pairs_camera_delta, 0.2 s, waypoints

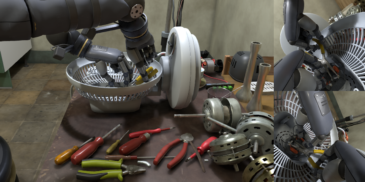R 22 -39 719, 34 88 32, -11 -31 95, 0, tips 16 37 124, 16 57 126, 6 45 63, -10 43 56, -22 42 51. L -47 -20 779, 35 82 45, -93 28 22, 12, tips 15 -33 124, 24 -60 125, 7 -60 125, -10 -40 66, -21 -39 59. Camera 396, 2 -89 -45

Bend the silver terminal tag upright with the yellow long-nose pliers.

R: position x=+0 y=+0 z=+0 thumb thumb_x=+0 thumb_y=+20 thumb_z=-8 index index_x=+3 index_y=-19 index_z=-8 middle middle_x=+0 middle_y=+0 middle_z=+0 ring ring_x=+0 ring_y=-1 ring_z=+0 little little_x=+1 little_y=-1 little_z=+1 | L: position x=+0 y=+1 z=-2 grip=+1 thumb thumb_x=+0 thumb_y=+0 thumb_z=+0 index index_x=+0 index_y=+0 index_z=+0 middle middle_x=+0 middle_y=+0 middle_z=+0 ring ring_x=+0 ring_y=+0 ring_z=+0 little little_x=+0 little_y=+0 little_z=+0
